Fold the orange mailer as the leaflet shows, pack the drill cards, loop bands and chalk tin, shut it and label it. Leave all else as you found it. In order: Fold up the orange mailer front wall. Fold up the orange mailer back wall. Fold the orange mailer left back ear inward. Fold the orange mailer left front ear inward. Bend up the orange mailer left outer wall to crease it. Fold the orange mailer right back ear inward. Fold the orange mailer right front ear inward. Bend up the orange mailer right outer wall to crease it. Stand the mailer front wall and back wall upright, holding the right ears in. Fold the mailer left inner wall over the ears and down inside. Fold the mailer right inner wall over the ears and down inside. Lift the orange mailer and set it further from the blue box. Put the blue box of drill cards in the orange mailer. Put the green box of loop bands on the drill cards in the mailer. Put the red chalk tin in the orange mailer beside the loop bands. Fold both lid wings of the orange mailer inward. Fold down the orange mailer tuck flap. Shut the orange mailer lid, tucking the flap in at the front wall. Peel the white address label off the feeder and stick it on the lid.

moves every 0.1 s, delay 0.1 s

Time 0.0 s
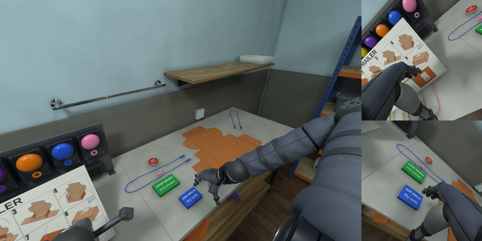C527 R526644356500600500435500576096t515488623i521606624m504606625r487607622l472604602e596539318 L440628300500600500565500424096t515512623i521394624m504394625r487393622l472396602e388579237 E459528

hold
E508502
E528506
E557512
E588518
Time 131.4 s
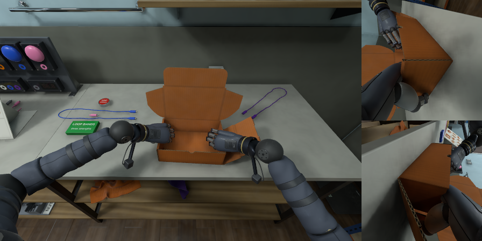C545 R540632349502560580400502501036t515521625i521572625m504572625r488572622l473574609e596621244 L481634353503578563400500505014t515467623i520440624m504437625r487436621l472436609e391600282 E510545

R507468501
R512466500498500501500t500493500i500506500m500506500r500507500l500506500 Lt500497499
R516466501493500503500e511486515 Lt500496499
R519466501490499505500e511483518
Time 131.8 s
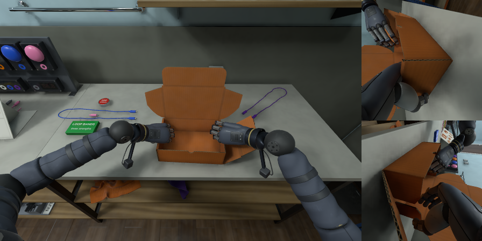C545 R542621348501559581400502500035t515522624i521572625m504572625r488572622l473575609e600617247 L481634353504578563400500506013t515466622i520440624m504437625r487436621l472436609e390599282 E510545

R520467501489499506500i500502500
R522469501487499506500
R525470502486499506500
R528475502485499507500
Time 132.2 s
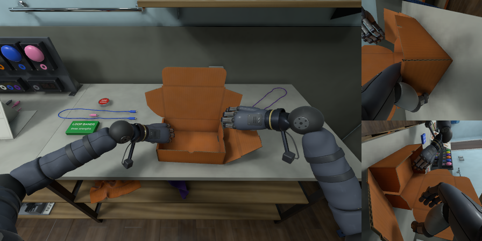C545 R552605348495572569400493500048t515515624i521578625m504578625r488579622l473580609e605609255 L481634353504578563400500506013t515466622i520440624m504437625r487436621l472436609e390599282 E510545

R530482501483499507500 Lt500496498
R532490501482499507500
R531499501482500508500
R528506502483501508500
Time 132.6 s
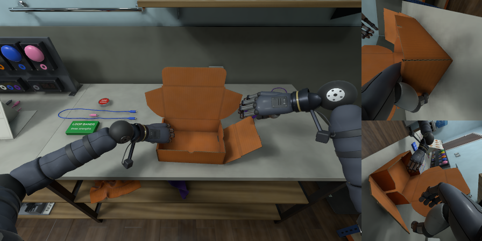C545 R564597347485586550402482501048t515515624i521578625m504578625r488579622l473580609e609600262 L481634353504578563400500506013t515466622i520440624m504437625r487436621l472436609e390599282 E510545

R524509504483501509500
R519509506484501510500 Lt500495499
R516506508485501511500
R519505506489501511500
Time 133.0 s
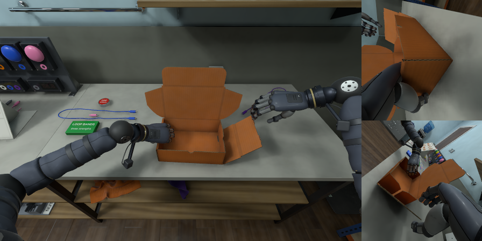C545 R574600347474592530405471507048t515515624i521578625m504578625r488579622l473580609e610596265 L481634353504578563400500506013t515466622i520440624m504437625r487436621l472436609e390599282 E510545

R526509500496501511500
R529515493502501510500
R525521490505502508500
R514525491507502506500
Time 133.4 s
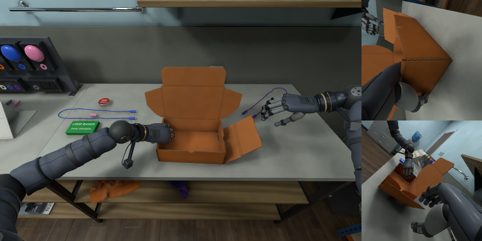C545 R584603346457588520412454512048t515515624i521578625m504578625r488579622l473580609e610595265 L481634353504578563400500506013t515466622i520440624m504437625r487436621l472436609e390599282 E510545

R502526492508501505500
R495525494508501504500
R491523496507501503500
R483514498504500502500
